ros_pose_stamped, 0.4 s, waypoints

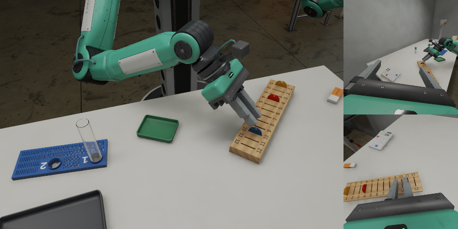R 663 -123 68, 58 44 -68, 61 -79 0, 15. L 608 261 242, 62 -78 -10, -77 -58 -27, 110. Camera 998 -418 485, -68 22 -69, 35 94 -4
right_pose: {position: {x: 0.6630, y: -0.1227, z: 0.0685}, orientation: {x: -0.867, y: -0.295, z: -0.380, w: 0.127}}
right_gripper: {position: 0.0151}
left_pose: {position: {x: 0.6081, y: 0.2611, z: 0.2416}, orientation: {x: 0.618, y: -0.410, z: 0.640, w: 0.203}}
left_gripper: {position: 0.1100}

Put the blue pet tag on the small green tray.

right_pose: {position: {x: 0.6649, y: -0.1214, z: 0.0634}, orientation: {x: -0.867, y: -0.295, z: -0.381, w: 0.127}}
left_pose: {position: {x: 0.6083, y: 0.2612, z: 0.2414}, orientation: {x: 0.618, y: -0.410, z: 0.640, w: 0.203}}
